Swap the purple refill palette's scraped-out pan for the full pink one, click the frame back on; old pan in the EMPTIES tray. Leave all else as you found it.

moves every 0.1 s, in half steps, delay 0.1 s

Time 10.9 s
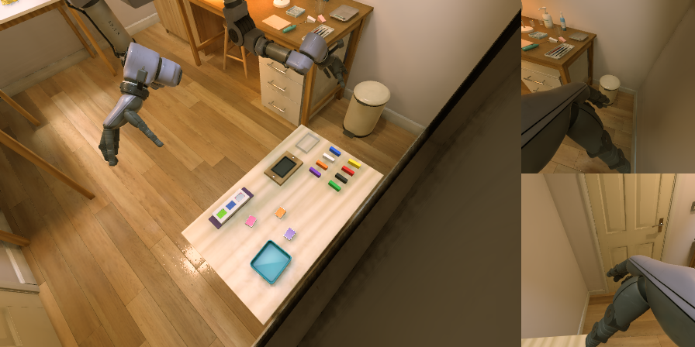C559 R416619341530571437412495453096t515488623i526605624m505606625r484606622l460602603e391632443 L578665459556575465475475406096t515512623i526395624m505394625r484394622l460398603e477631497

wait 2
Rr501490501l500498501
Rr504458494l505476507
Rr505436467l511447495
Rr504447447l512439468
Rr501475456l508459453
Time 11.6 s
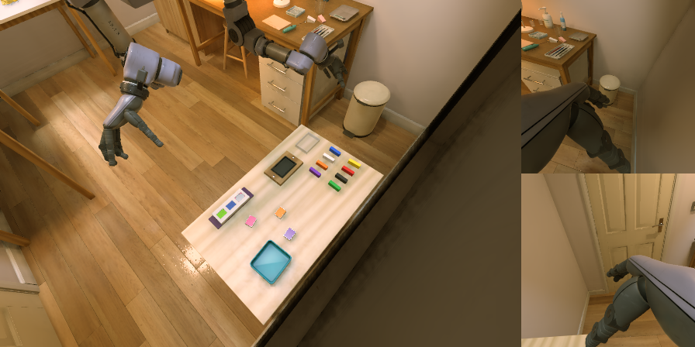C559 R416619341530571437412495453096t515488623i526605624m505606625r488552605l469563607e391632442 L578665459556575465475475406096t515512623i526395624m505394625r484394622l460398603e477631497

Rr500496477l502488464
Rr500499493l499501484
Rr500500495l500501494
Rl500500496 Lt507496501i500497499m500499500
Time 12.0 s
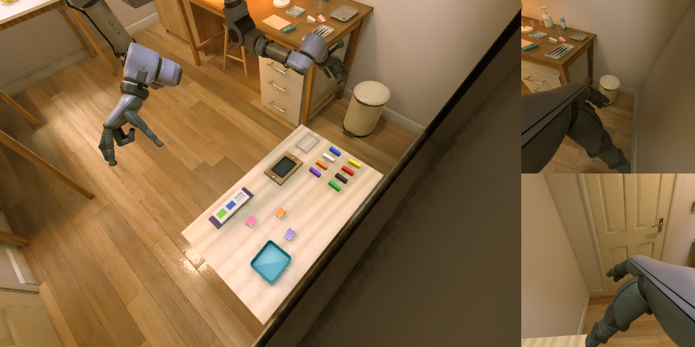C559 R416619341530571437412495453096t515488623i526605624m505606625r489539569l473538563e391632443 L578665459556575465475475406096t515512623i526395624m505394625r484394622l460398603e477631497

Lt537474501i501491496m500491499r500496499
Lt558443487i503475486m500478495r499486495l499495497
Lt552417467i504468477m500461482r497472485l498490493
Lt512410453i503471477m500464479r497469480l496483486
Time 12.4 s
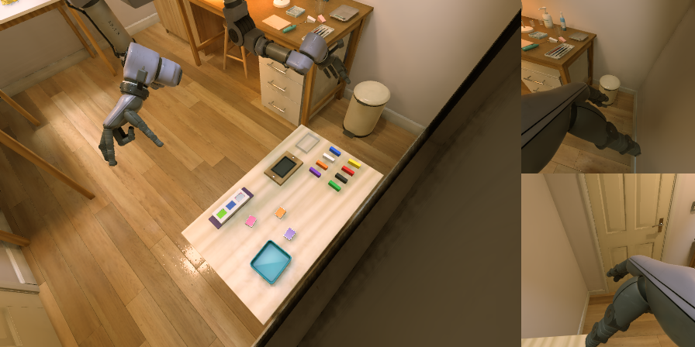C559 R416619341530571437412495453096t515488623i526605624m505606625r489540567l473538560e391632442 L578665459556575465475475406083t563478620i528380618m505379623r483385619l460396602e477631497

Lt487436463i502482482m500480487l496483484
Li501495495m500493493r499491492l498492492
Lt487490495i500502502m500501500l499498497
Lt494506506i497525520m500521513r501512509
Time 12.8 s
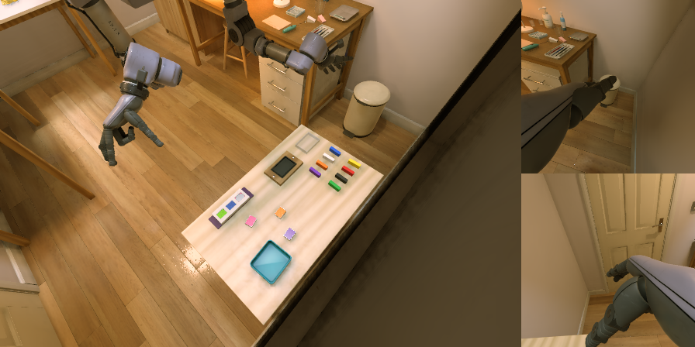C559 R416619341530571437412495453096t515488623i526605624m505606625r489540567l473538560e391632442 L578665459556575465475475406030t562400577i530360601m505351606r480359601l456380588e477631497

Lt492521512i494559528m500574515r505550520l505523514
Lt483535512i492581521m500600481r508590498l513562508
Lt470544502i493568506m500579458r507586459l516578477
Lt471537495m500536459r504552450l511556458
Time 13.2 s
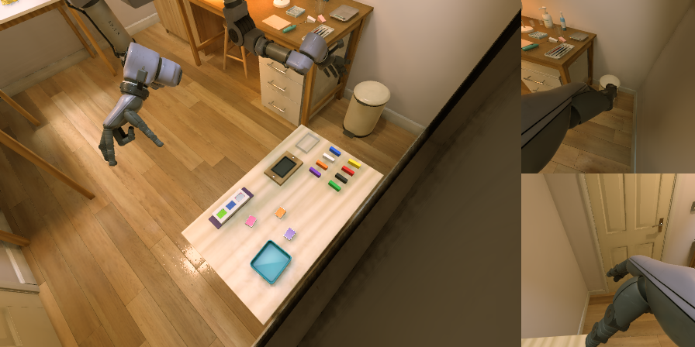C559 R416619341530571437412495453096t515488623i526605624m505606625r489540567l473538560e391632443 L578665459556575465475475406000t548423588i523426630m505440609r487430615l466424605e477631497

Lt479524493l504522464
Lt489512496i500503499m500502493
Lt492503495i500498501m500500494r500500494l500501494
R515508498503492503500t500503501i500497501m500496500 L494496486501510496500t496501497l500499496
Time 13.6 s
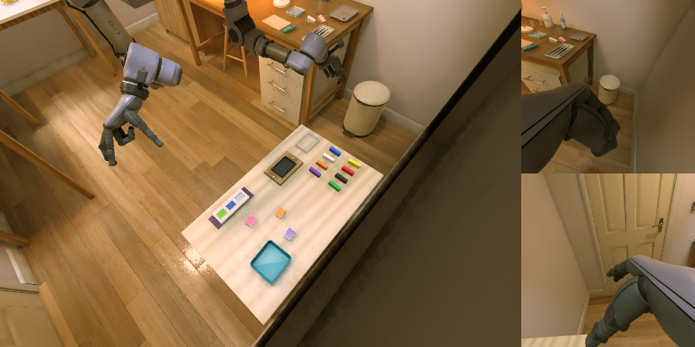C559 R416619341530571437412495453096t515488623i526605624m505606625r489540567l473538560e391632442 L578665459556575465475475406000t523455584i521451625m505457578r489460570l473463563e477631497

R537520494508482507500t500507501i499493501m500493500 L483492464504524493500l500499497
R551528490512476508500t500510501i499490501m500490500 L475488451505532489500t499501498
R555530489512474508500t500511501i499489500m500489500 L475488449506534487500
R555530491512472508500t500511500i499490500m500489500 L478490454506534487500
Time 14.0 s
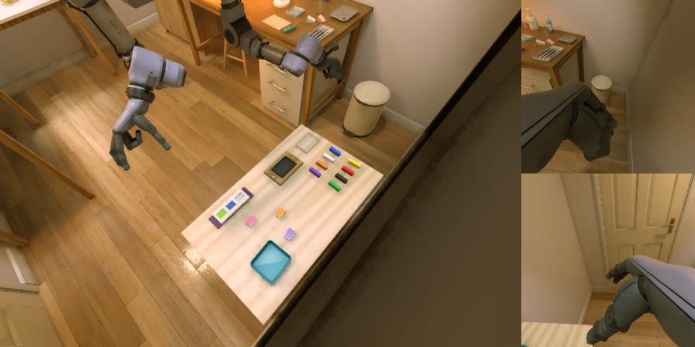C559 R424623340534577446419495441086t515496624i525596626m505598625r489540567l473538560e395631441 L574663451554573458458480412000t521456581i520453624m505456574r489460566l473462560e470632495

R555532491514472508500t500511500i499490500m500489500 L480490455504536487500
R553530489514472510500t500514500i500495500m500494499r500501498l500500499 L479490456503536488500
R555530489514472510500t500501500i500501500m500499500r500500499l500500501 L481490459506536487500
R555530491512474508500t499500500i500499500m500499500l500500501 L483490460504534487500
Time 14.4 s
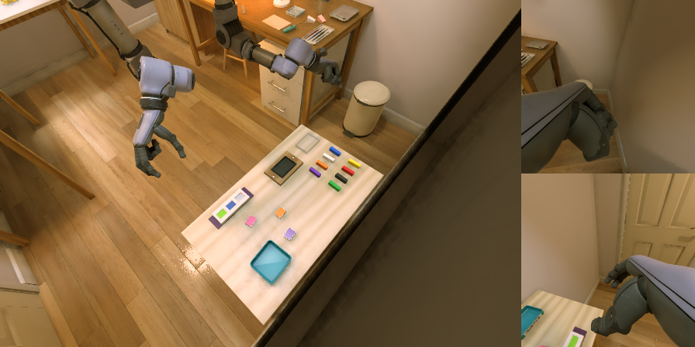C559 R436630338538584462434496425061t515510625i524586626m505586625r489540566l473538559e400631436 L569661441548570447434488425000t521456580i520454624m505456574r489460566l473462560e463632495

R555530491512474508500t500498500r500500501l500500501 L482490461503534488500
R554526493512472508500m500498500 L483490464505534489500
R556524493510470507500l500500499 L483490464506536487500
R555522497509470505500 L485492464504536487500
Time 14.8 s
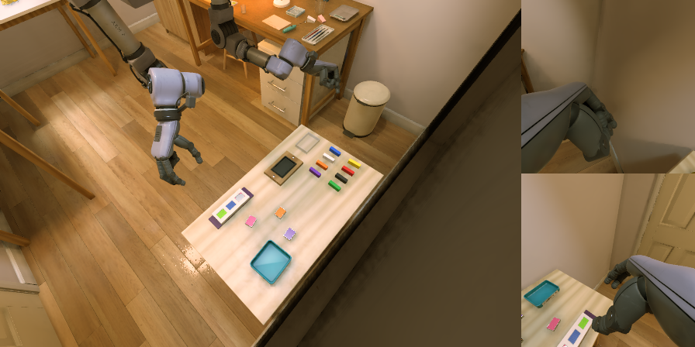C559 R449637336539589478451501413062t515508625i524586626m505586625r489540566l473538560e405630431 L565658433539569439417498444000t521456580i520454624m505456574r489460566l473462560e459632496

R552520501509470505500 L485492466503536488500
R552518501507472504500 L485490466503534488500
R554518501507470504500 L485490464505534489500
R553518503507470504500 L487492467506536487500
